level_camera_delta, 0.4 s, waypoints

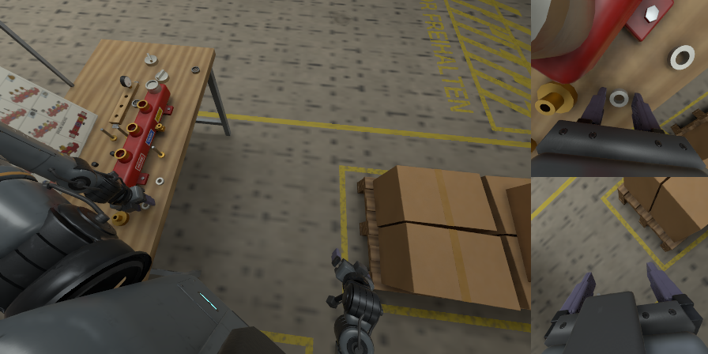R 289 721 -38, 28 88 38, 80 0 -60, 94. L -475 738 170, 0 100 0, 92 0 40, 46. Base. Head 37 69. Camera 1574, 0 93 36, 100 0 0

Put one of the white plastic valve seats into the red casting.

R500500500 L500500500500500500470 B500500500
